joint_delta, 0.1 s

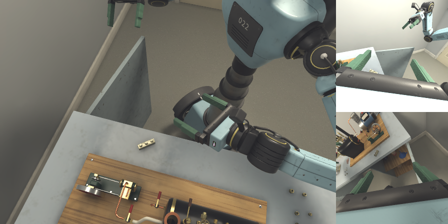R joints 31 44 4 127 -97 93 19, 421 -241 1108, 50 62 -61, 55 -77 -33, 110. L joints 44 73 -36 124 -52 40 -52, 406 170 1130, 31 -92 -26, -95 -27 -15, 110. Torso joints 279. Camera 618 383 1666, -25 -40 -88, -87 50 2

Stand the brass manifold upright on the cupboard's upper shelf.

L463550446545599350415500
